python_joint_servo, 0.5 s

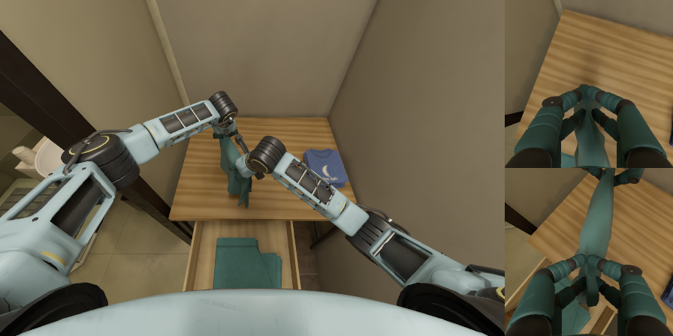R joints 31 13 -51 106 23 -83 111, 484 35 449, 42 32 -85, 60 -80 0, 0, tips 19 -11 129, 19 5 127, -19 10 128, -19 -6 127. L joints 72 16 -83 63 -133 71 -22, 663 112 447, 47 12 -88, 27 -96 1, 0, tips 18 3 130, 19 -5 133, -19 -8 128, -19 10 129. Torso joints 916. Base. Head 0 55. Camera 128 1 962, 57 0 -82, 0 -100 0
right.servo_j([0.549, 0.225, -0.896, 1.842, 0.400, -1.457, 1.937])
right.gripper.move(0.000)
right.move_thumb(0.019, -0.011, 0.129)
right.move_index(0.019, 0.005, 0.127)
right.move_middle(-0.019, 0.010, 0.128)
right.move_ring(-0.019, -0.006, 0.127)
left.servo_j([1.260, 0.280, -1.450, 1.098, -2.320, 1.241, -0.376])
left.gripper.move(0.000)
left.move_thumb(0.018, 0.003, 0.130)
left.move_index(0.019, -0.005, 0.133)
left.move_middle(-0.019, -0.008, 0.128)
left.move_ring(-0.019, 0.010, 0.129)
torso.move(0.916)
base.move(0.000, 0.000, 0.000)
head.move(0.000, 0.960)

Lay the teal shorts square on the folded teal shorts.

right.servo_j([0.565, 0.341, -0.859, 1.876, 0.607, -1.423, 1.718])
right.move_thumb(0.019, 0.017, 0.112)
right.move_index(0.019, -0.029, 0.099)
right.move_middle(-0.019, -0.028, 0.099)
right.move_ring(-0.019, 0.028, 0.099)
left.servo_j([1.251, 0.297, -1.440, 1.169, -2.333, 1.390, -0.145])
left.move_thumb(0.018, -0.027, 0.107)
left.move_index(0.019, 0.041, 0.088)
left.move_middle(-0.019, 0.028, 0.099)
left.move_ring(-0.019, -0.028, 0.098)
